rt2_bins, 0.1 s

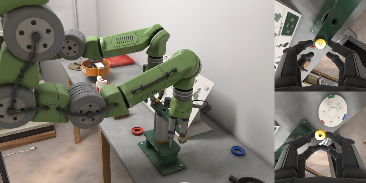R 475 -222 231, 0 0 -100, -69 -72 0, 23, tips 19 -19 146, 18 20 147, -18 6 141, -18 -6 142. L 518 14 246, -1 -1 -100, -86 -51 1, 36, tips 19 26 146, 18 -26 147, -18 -26 146, -18 26 147. Base. Camera 23 -776 756, 42 78 -46, 89 -46 2

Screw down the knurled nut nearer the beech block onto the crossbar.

0 128 128 128 128 128 128 238 128 128 128 128 128 128 128 128 128 128 128 128 128 129 131 128 128 128 192 128 123 128 128 133 128 128 132 128 128 123 128 128 128 128
